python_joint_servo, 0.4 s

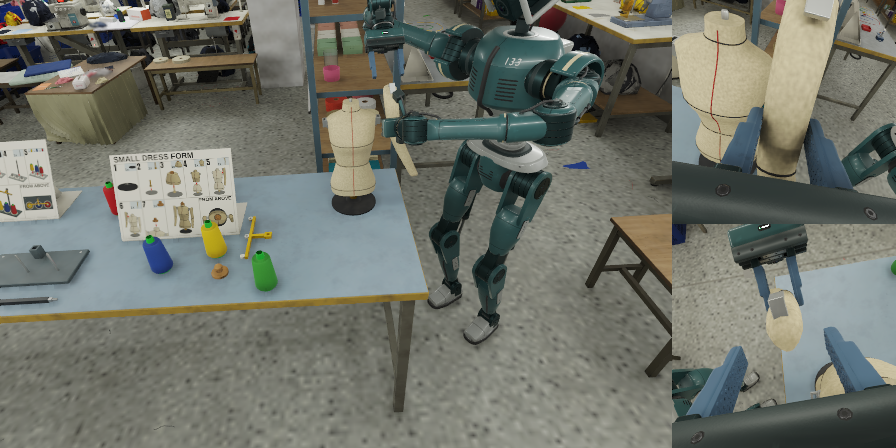R joints 115 57 -82 111 -62 71 -5, 430 -126 502, 27 59 -76, 90 -43 -1, 70. L joints 96 27 -100 75 -12 65 92, 474 -35 388, -37 -86 -34, -92 40 -1, 37. Torso joints 490. Base. Camera 1162 817 906, -37 -68 -63, -85 52 -5
right.servo_j([2.005, 0.993, -1.435, 1.935, -1.081, 1.237, -0.087])
right.gripper.move(0.070)
left.servo_j([1.670, 0.466, -1.751, 1.309, -0.217, 1.138, 1.601])
left.gripper.move(0.037)
torso.move(0.490)
base.move(0.000, 0.000, 0.000)

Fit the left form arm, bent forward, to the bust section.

right.servo_j([1.915, 0.908, -1.485, 1.948, -1.191, 1.118, -0.067])
right.gripper.move(0.062)
left.gripper.move(0.027)
